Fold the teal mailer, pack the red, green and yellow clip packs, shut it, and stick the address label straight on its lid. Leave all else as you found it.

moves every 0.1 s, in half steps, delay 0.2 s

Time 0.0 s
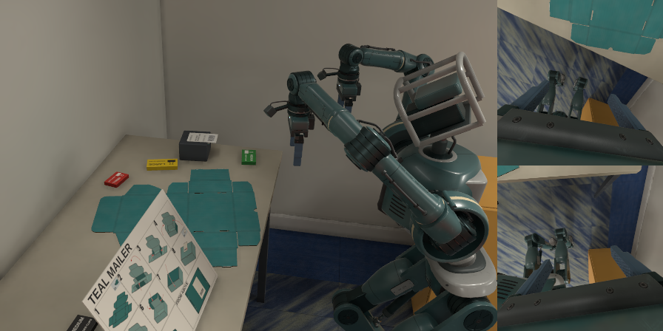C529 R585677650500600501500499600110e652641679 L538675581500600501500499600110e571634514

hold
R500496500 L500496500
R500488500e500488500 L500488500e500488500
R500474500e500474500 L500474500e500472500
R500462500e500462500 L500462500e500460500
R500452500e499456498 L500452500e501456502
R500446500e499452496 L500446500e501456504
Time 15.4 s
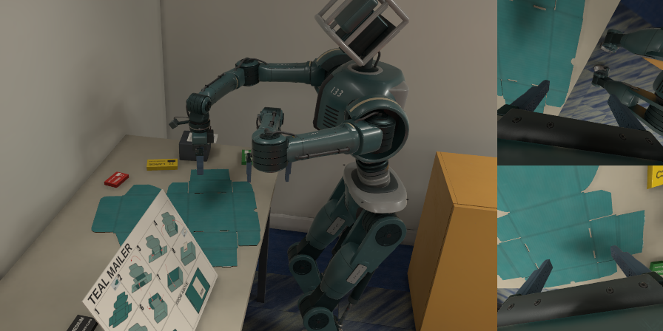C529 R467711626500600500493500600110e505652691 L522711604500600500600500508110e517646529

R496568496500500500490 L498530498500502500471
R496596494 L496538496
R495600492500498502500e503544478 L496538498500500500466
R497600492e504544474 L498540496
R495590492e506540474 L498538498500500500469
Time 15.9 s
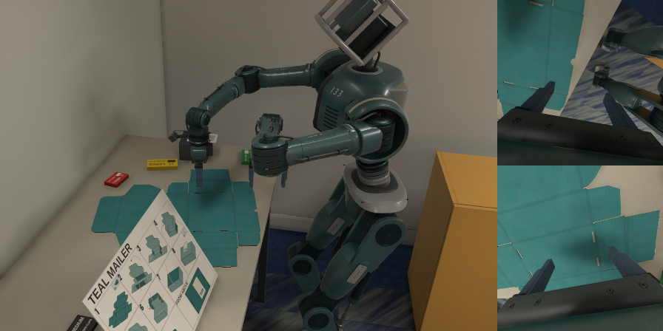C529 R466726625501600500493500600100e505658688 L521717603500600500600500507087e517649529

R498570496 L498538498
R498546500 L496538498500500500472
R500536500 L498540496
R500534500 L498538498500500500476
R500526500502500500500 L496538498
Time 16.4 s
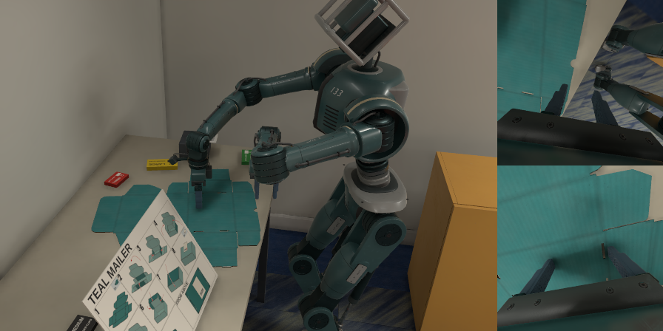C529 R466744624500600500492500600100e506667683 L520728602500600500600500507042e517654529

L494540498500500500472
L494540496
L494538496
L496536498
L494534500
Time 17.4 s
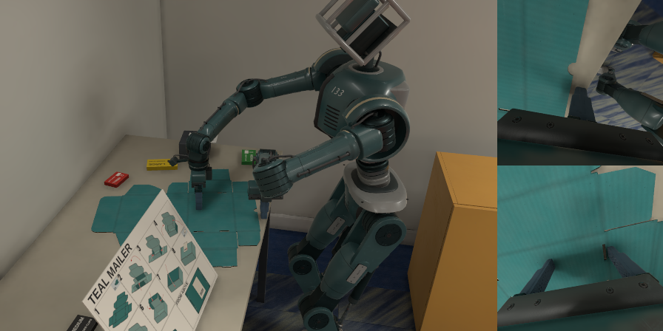C529 R466745623500600500492500600100e507668682 L520745601500600500600500507000e519665530

R504526504 L492502499
R508526507 L486498499
L478498499
L482498501
R508526507 L488498501
hold
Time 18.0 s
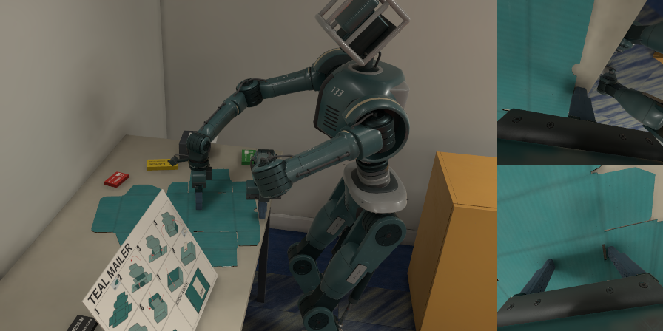C529 R466745623499600499492501600100e507668683 L518745601500600500600500507000e519665530

L490494501
L490488501
L488478501e494478500
L486468501e494474498
L480460501
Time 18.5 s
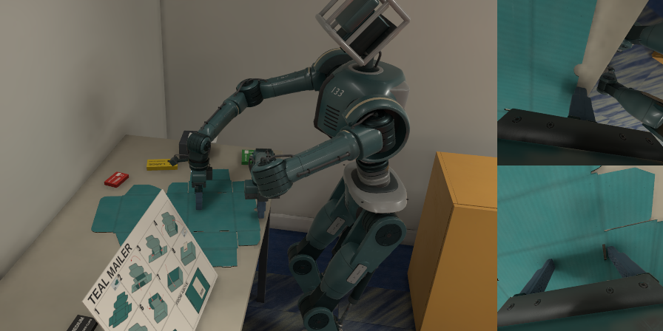C529 R466745623499600499492501600100e507668683 L517744601501600500600499507000e519664530

L476456500
L468458500
L464460498
L458462497
L466472498
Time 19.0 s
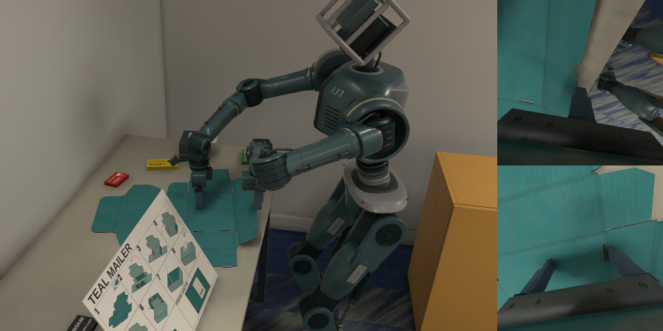C529 R466745623499600499492501600100e507668683 L515735601502600500600498507000e518658529

L516502503
L568536506
L562568506
L520580501e503540514
L488556499
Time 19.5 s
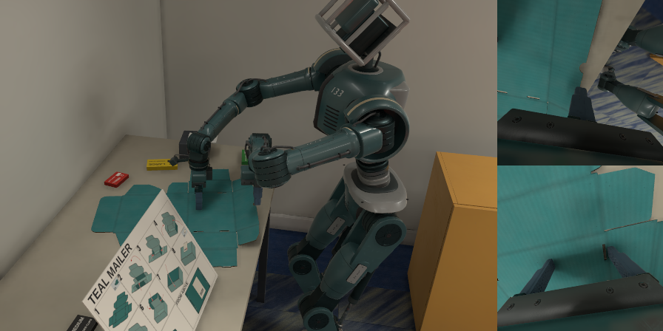C529 R466745623499600499492501600100e507668683 L516733601500600500600500507000e518658529

L480520499
L478484499
L478462499
L478456499
L474458498
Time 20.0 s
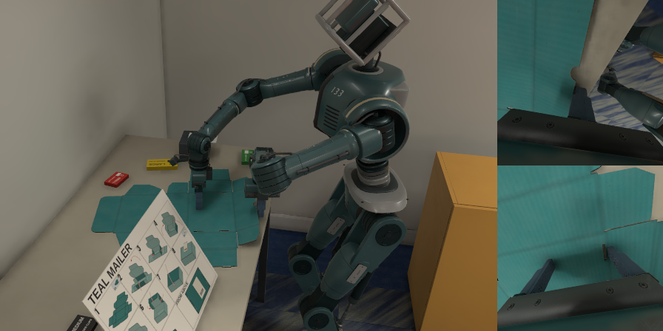C529 R466745623499600499492501600100e507668683 L516743601500600500600500507000e518662530

L470464498
L466468498
L466474498
L462478497500500502500
L456492497503500510500
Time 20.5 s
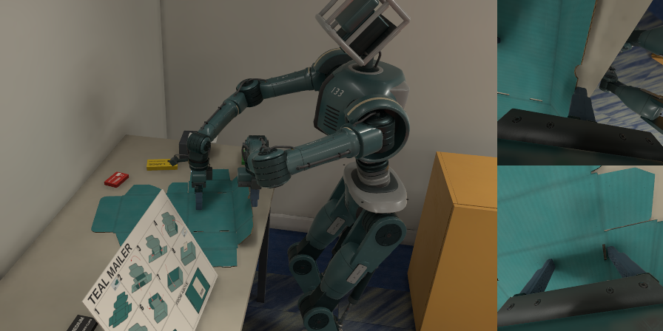C529 R466745623499600499492501600100e507668683 L511733600500600500600500507000e518656529

L450504497507500516500
L442506496509500521500
L438506494511502523500
L442510494512502525500e512502477
L450518497512502527500e511506479
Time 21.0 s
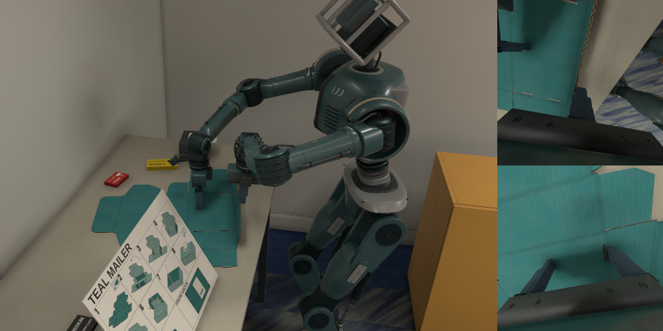C529 R466745623499600499492501600100e507668683 L500730600491600504599508507000e518655527

L464520498
L478518499503500508500
L488512499500500502500
hold
hold
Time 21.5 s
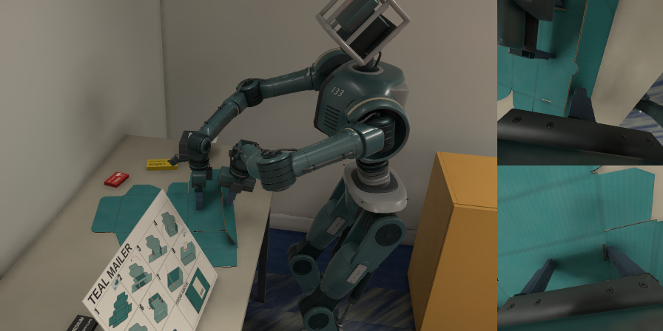C529 R466745623499600499492501600100e507668683 L490732599475596512597524507000e520656523

hold
L532498500502492502500
L568490500504482504500
L594496496507466509500
L593508486509454515500
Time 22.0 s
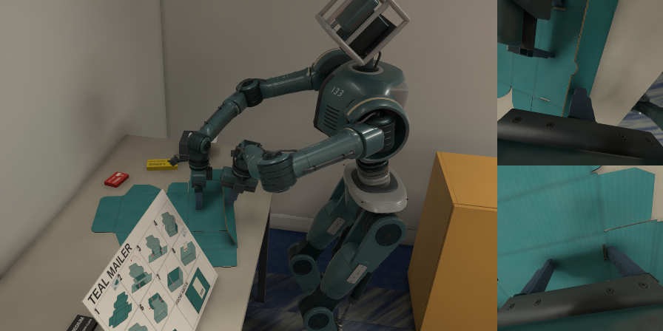C529 R466745623499600499492501600100e507668683 L494731599473596512596526511000e521656523

L571522457508444525500
L539530424508438535500e540558467
L512532405509438539500e553552453
L497532400509442539500e557544454
L486534411512446535500e555540460
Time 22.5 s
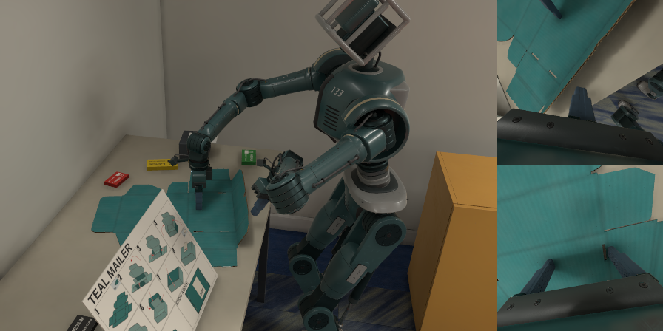C529 R466745623499600499492501600100e507668683 L511735588450586501574543553000e527667516

L473534428520454527500e551526463
L455524451537464518500e551500453
L440508470551474509500
L435490490560478500500
L435476506563476488500
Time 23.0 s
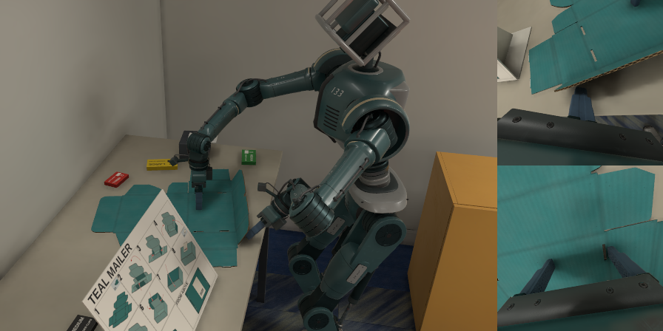C529 R466745623499600499492501600100e507668683 L504742569432573492534540585000e542674505

L442470528558472478500
L453470545550470469500e471476512
L466480560534472464500
L480492567518476463500
L497508570500484466500
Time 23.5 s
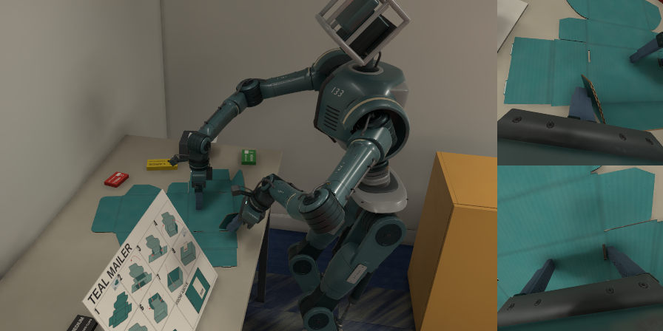C529 R466745623499600499492501600100e507668683 L491737574444581515511490599000e546667498

L514520565488490471500
L525526552481492479500
L526524536481492487500e458514561
L517516517e475504538
L506508506496498498500e493504514
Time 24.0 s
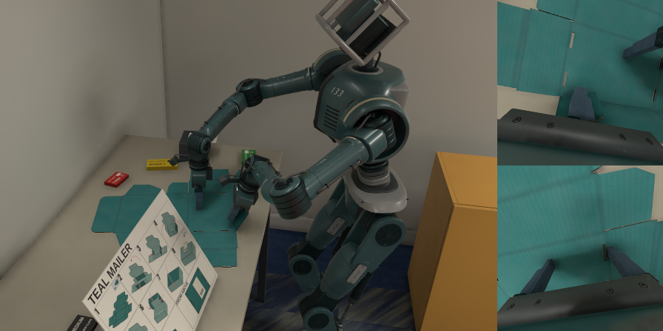C529 R466745623499600499492501600100e507668683 L493739589464593504495494600000e530669515

Le500502502
hold
hold
hold
hold
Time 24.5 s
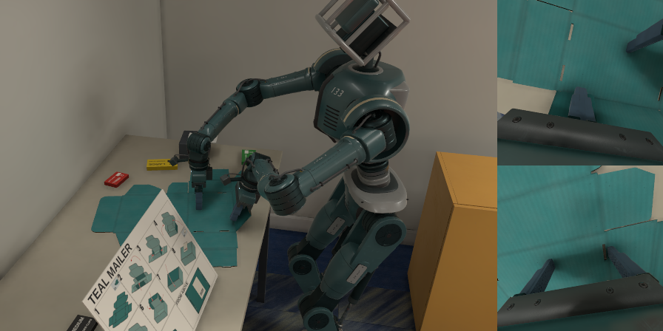C529 R466745623499600499492501600100e507668683 L494741591466594500493498600000e527670519

L462500499
L424498497498500496500
L408494490499500484500
L417494484500500470500
L427492477499500458500
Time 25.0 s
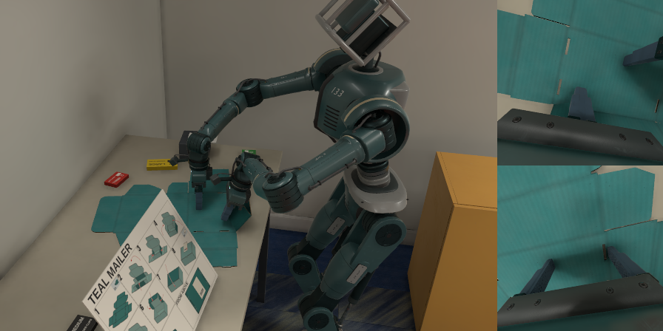C529 R466745623499600499492501600100e507668683 L485740590468595499494499600000e525669521

L434492468499500452500
L439494448502500466500
L439496426501500484500
L440498408e505490486
L440498402e503488486
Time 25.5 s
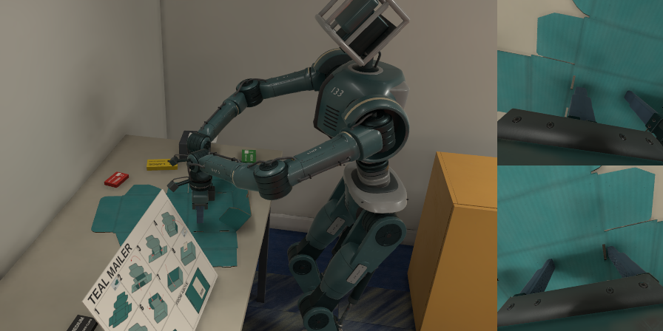C529 R466745623499600499492501600100e507668683 L467738581500600500493500600000e519666530

L442502402e503490490
L448506406
L464520434
L484536463
L495542488
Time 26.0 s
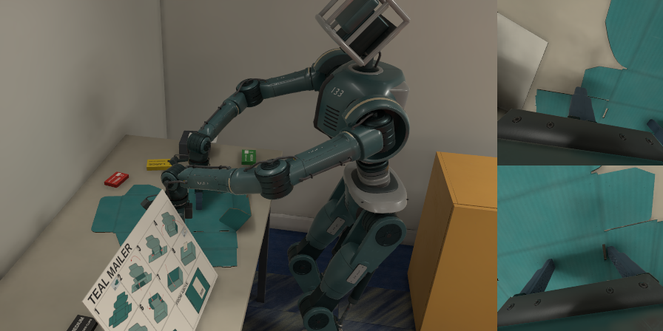C529 R466745623499600499492501600100e507668683 L454738557501600500493500600000e520664528

L498536498
L498522502
hold
hold
R508526505 L499502510
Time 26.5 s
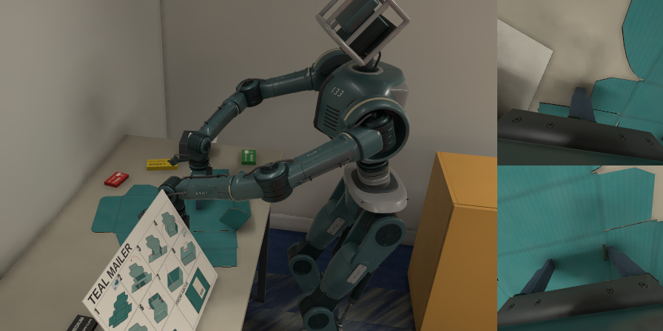C529 R466745623499600499492501600100e507668683 L453745554500600500493500600000e520668530

R506528502 L501500518
L500498524
L497500518
L495502510
L495500510502502500500
L495498508
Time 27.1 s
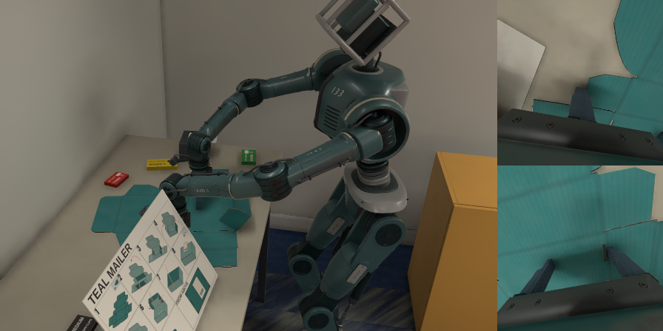C529 R466745623499600499492500600100e507668683 L453745557500600499493501600000e519668531

L495492508
L495482510
L497472514
L497466518
L497464522
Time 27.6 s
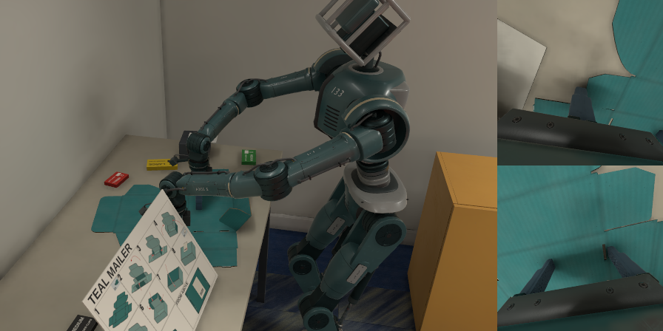C529 R466745623499600499492500600100e507668683 L453743557501600499494501600000e519667531

L496466528
L496468532
L496472536e491480509
L496480528
L499504480
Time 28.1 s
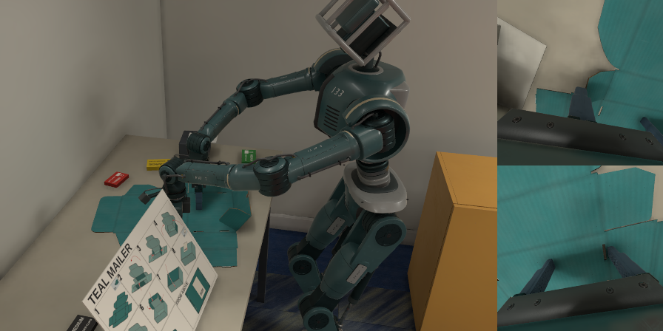C529 R466745623499600499492500600100e507668683 L453734561500600499494501600000e518663530

L502532432
L500564438
L497578482
L497558514
L497520520
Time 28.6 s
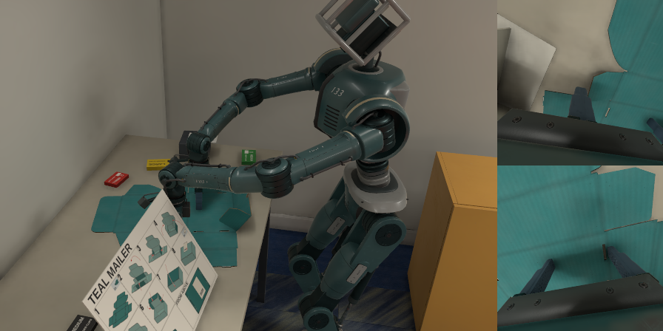C529 R466745623499600499492500600100e507668683 L453737555500600500494500600000e520664527

L495486518
L497468520
L497462520
L497466522
L496470524e492478503
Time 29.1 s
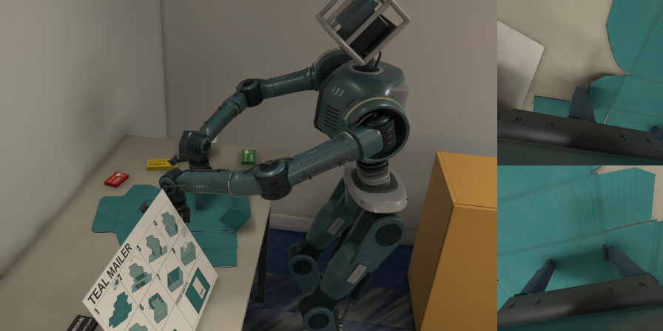C529 R466745623499600499492500600100e507668683 L453740559500600500494500600000e519666530

L496474526
L494478530
L494484532
L493500540
L495514552
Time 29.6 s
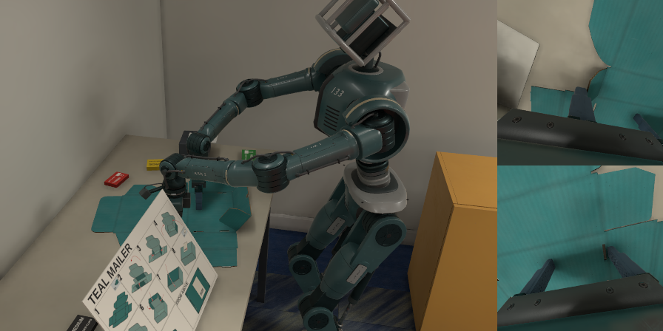C529 R466745623499600499492500600100e507668683 L453732565500600500494500600000e517661532

L496520562
L494516566
L492524560
L493536550
L496546534
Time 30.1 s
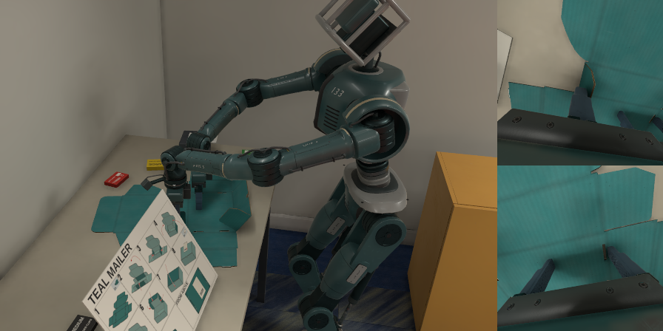C529 R466745623499600499492500600100e507668683 L452734579500600500494500600000e515663542

L497546520
L497534508
L498518502
hold
hold
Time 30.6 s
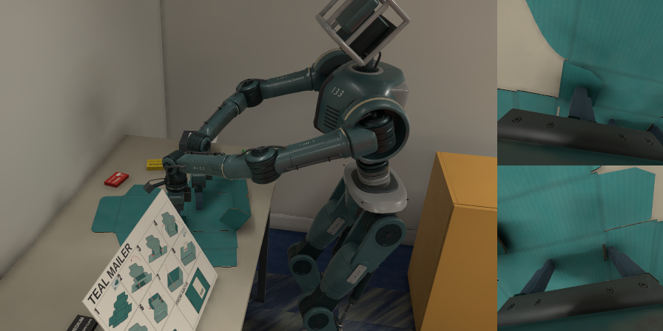C529 R466745623499600499492500600100e507668683 L451743587500600500494500600000e514668552

hold
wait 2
L499476486
L500450470e497466452
L500444446
L502460434
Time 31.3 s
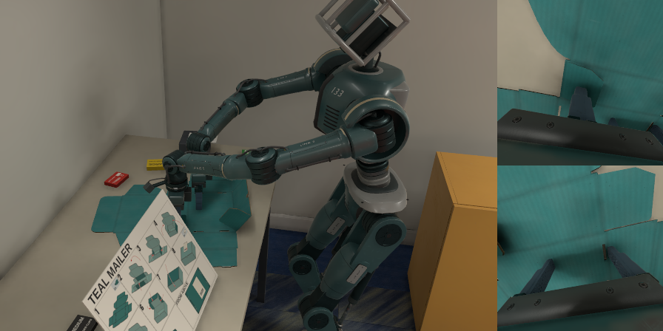C529 R466745623499600499492500600100e507668683 L451740585500600500494500600000e514668551

L508478438500500502500
L513490453499500508522
L520500467499500512500
L524504476499500516534
L527508480499500516500
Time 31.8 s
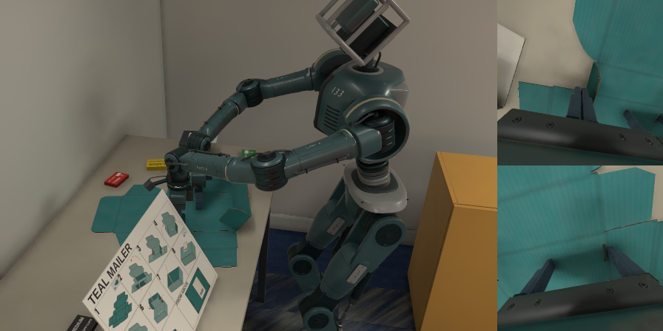C529 R466745623499600499492500600100e507668683 L454732571496600500494500600006e517662533

L529508482499500518527
L531506490499500518500
L536508502499500518517
L548512527499500522500e522500469
L563514550500500526510
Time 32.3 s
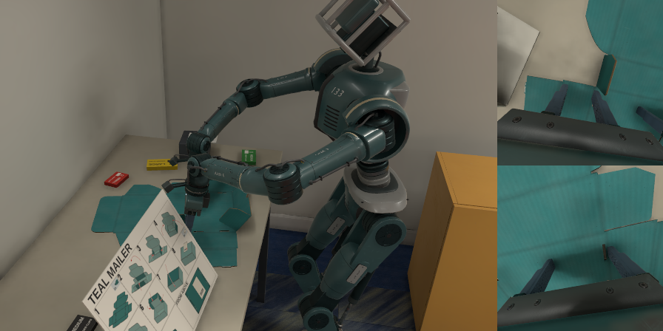C529 R466745623499600499492500600100e507668683 L462732567479598498494500600050e524661518

L574516557500500524500
L581520547499500518509
L580524531499500512500
L575526513500500504512e515520491
L548534503e508514497
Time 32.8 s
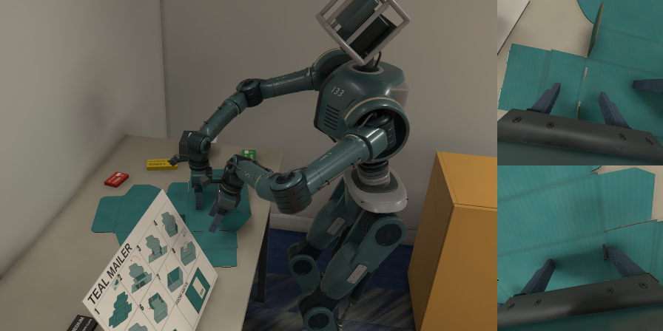C529 R466745623499600499492500600100e507668683 L480736579460592497494500600072e529665513

L518536501
L500526502
L498512500
hold
hold
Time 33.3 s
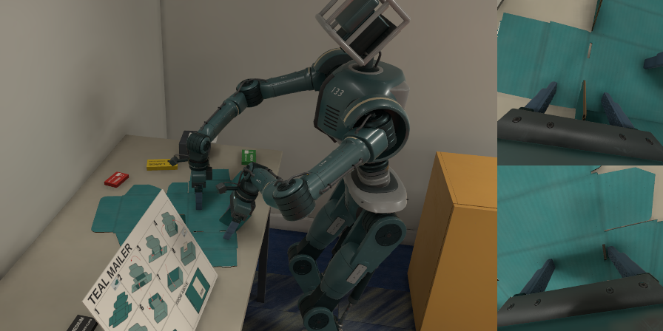C529 R466745623499600499492500600100e507668683 L489742580459591497494500600084e531669512

L480504497500500500512
L462506496500500500520
L450506497
L448508497
L448508497
L452512497
